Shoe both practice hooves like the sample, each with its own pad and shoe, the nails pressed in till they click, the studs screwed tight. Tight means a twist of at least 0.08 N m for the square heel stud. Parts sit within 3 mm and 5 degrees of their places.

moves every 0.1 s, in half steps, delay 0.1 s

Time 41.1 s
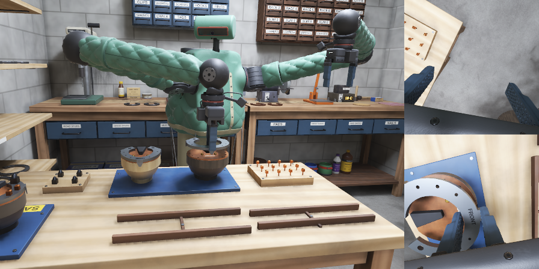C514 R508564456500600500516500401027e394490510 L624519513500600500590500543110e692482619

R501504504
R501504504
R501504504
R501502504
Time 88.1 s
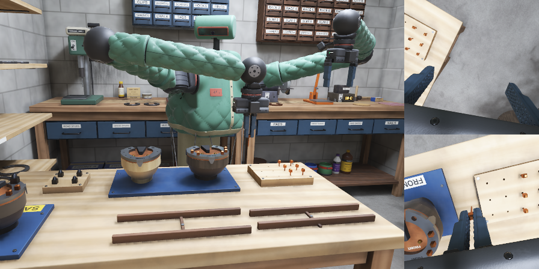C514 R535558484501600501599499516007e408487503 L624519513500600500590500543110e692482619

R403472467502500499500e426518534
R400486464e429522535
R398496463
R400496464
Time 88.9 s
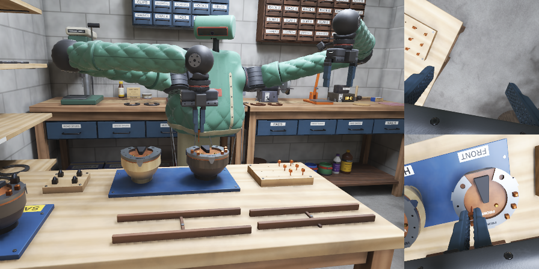C514 R495554469501600502599498516007e378498521 L624519513500600500590500543110e692482619

R484514494
hold
hold
hold
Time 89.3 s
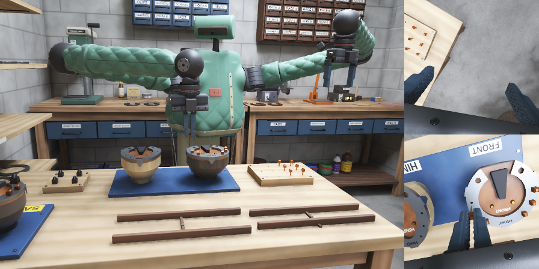C514 R491557468501600502599498516007e376499522 L624519513500600500590500543110e692482619

hold
hold
R501496504
R504496505
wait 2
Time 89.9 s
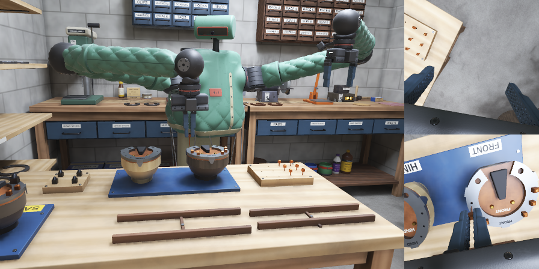C514 R491557468501600502599498516007e376499521 L624519513500600500590500543110e692482619

hold
R499504504
R499510504502500501500
R501514504
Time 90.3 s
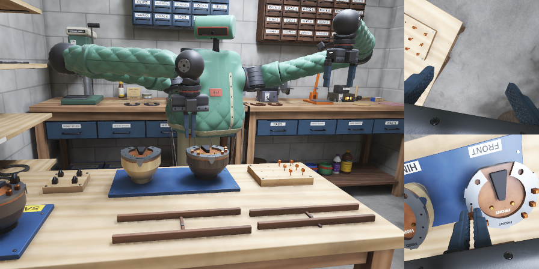C514 R491559468501600503599498516007e376499521 L624519513500600500590500543110e692482619

R501516502
R501522502
R501526502
R501528504
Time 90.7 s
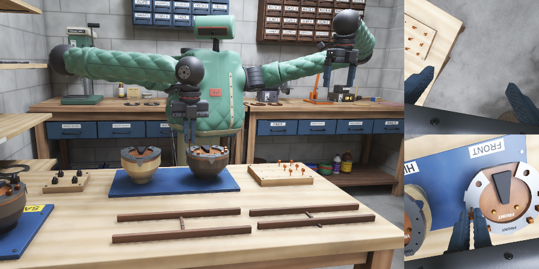C514 R491564468501600504599499516007e377501521 L624519513500600500590500543110e692482619

R501528504
R501526504
R501526504
hold
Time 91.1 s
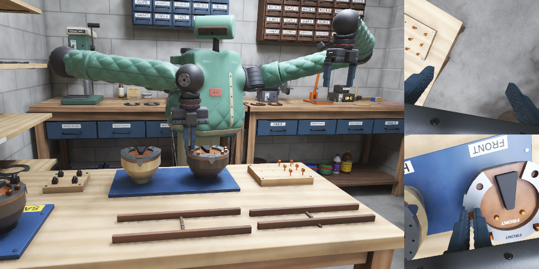C514 R491569468501600503599499516007e377503520 L624519513500600500590500543110e692482619

hold
R501502504e509492493
R501498504500500500511e509492493
hold
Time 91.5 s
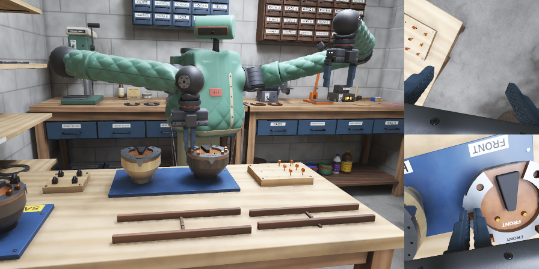C514 R491569468501600503599499516007e377502520 L624519513500600500590500543110e692482619

R501496504
hold
R501492502
R503470503
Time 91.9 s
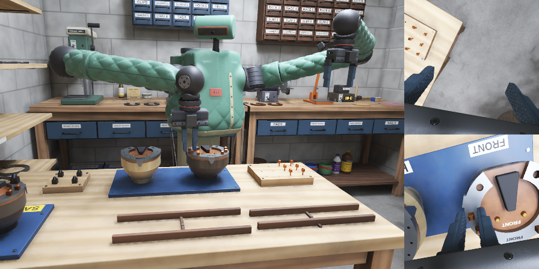C514 R491569468501600503599499516018e377502520 L624519513500600500590500543110e692482619

R514448506
R549452513
R584470517500500500503e568466453
R602488521498500501500
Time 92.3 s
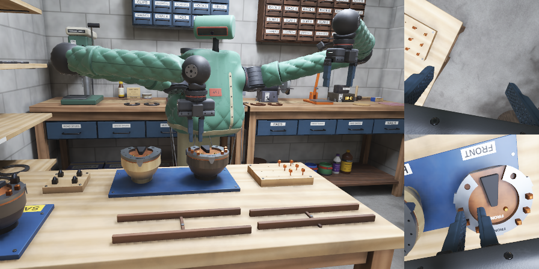C514 R501561470501600503599498516018e384497516 L624519514500600500590500543110e692482619

R604494522
R606498522e595478446
R606500522e600478448
R603508525498500501500e603482452
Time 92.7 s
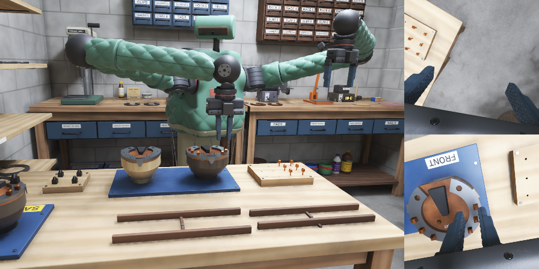C514 R524561474500600502599499516021e402491505 L624519513500600500590500543110e692482619

R601518525e603494454
R600526521498500499500e604500457
R599532519e605504461
R598534522
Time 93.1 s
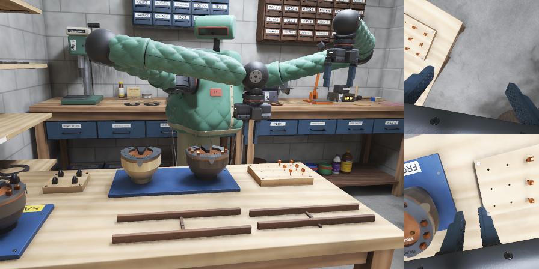C514 R546567478500600501599500516021e423489497 L624519513500600500590500543110e692482619

R598534522498500501500
R593534521
R587534519498500499500e600516478
R567538516
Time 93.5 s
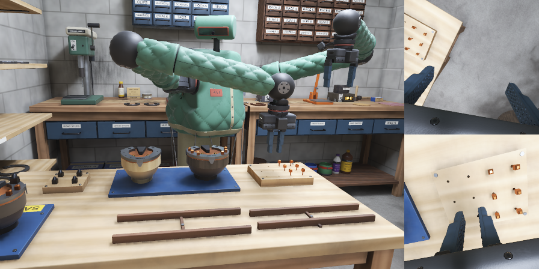C514 R567575482500600500599500516021e444491491 L624519513500600500590500543110e692482619

R545540512
R523546506
R507544502
R501526502
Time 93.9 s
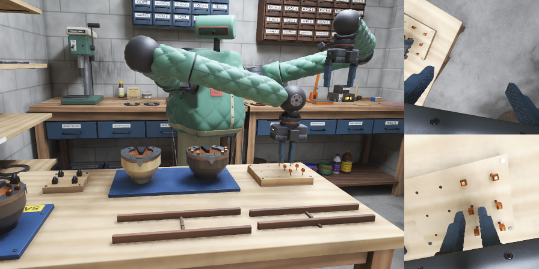C514 R574585483500600500599500516021e451496489 L624519514500600500590500543110e692482619

R499508502
hold
hold
R498496501
